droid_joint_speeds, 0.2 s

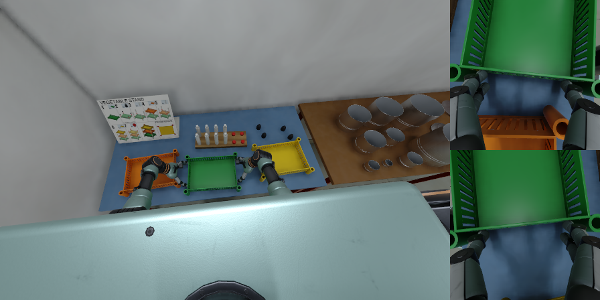R joints 3 -2 61 26 -62 -7, 410 -120 49, 8 43 -90, 99 -10 4, 120, tips 0 -69 146, 12 69 146, -12 68 146. L joints 9 8 53 40 -65 -19, 421 201 49, 4 -47 -88, -100 -3 -4, 120, tips 0 69 145, 12 -69 146, -12 -68 147. Torso joints 932. Base. Camera 115 -7 933, 45 -5 -89, -11 -99 0

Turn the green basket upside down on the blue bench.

[0.00, 0.00, 0.00, 0.00, 0.00, 0.00, 0.05, 0.000, 0.000, -0.005, 0.000, 0.000, 0.000, 0.000, 0.000, 0.000, -0.01, 0.00, 0.01, 0.00, 0.00, 0.00, 0.05, 0.000, 0.000, 0.000, 0.000, 0.000, 0.000, 0.000, 0.000, 0.000, 0.000, 0.000, 0.000, 0.00]
